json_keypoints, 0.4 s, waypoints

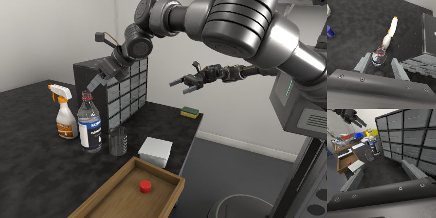R 574 -32 188, 61 75 -25, 78 -63 0, 110. L 753 356 278, 68 4 -73, 6 -100 0, 60. Camera 355 843 483, 28 -86 -42, -93 -35 8
{"right": {"points": [501.4, -122.2, 218.5, 523.8, 9.1, 188.6, 624.9, -72.6, 188.3]}, "left": {"points": [670.9, 350.3, 365.5, 755.7, 315.6, 278.3, 750.5, 395.6, 278.2]}}

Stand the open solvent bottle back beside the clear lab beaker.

{"right": {"points": [501.7, -122.3, 218.5, 524.1, 9.0, 188.6, 625.1, -72.7, 188.1]}, "left": {"points": [637.0, 347.8, 403.7, 721.0, 313.0, 315.7, 715.9, 393.0, 315.6]}}
